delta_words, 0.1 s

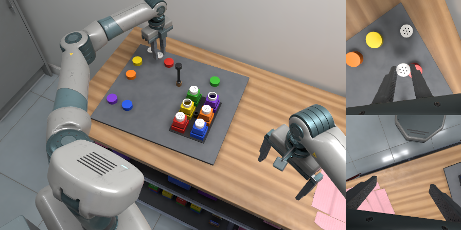R 274 860 373, 0 100 0, -59 0 81, 128. L -86 1077 1046, 0 100 0, 74 0 67, 32. Base. Camera 1958, -2 83 56, 100 2 0

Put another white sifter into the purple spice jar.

R right 0 tipaway 0 L right 35 up 58 near 39 tipaway 0 close 3 B500500500
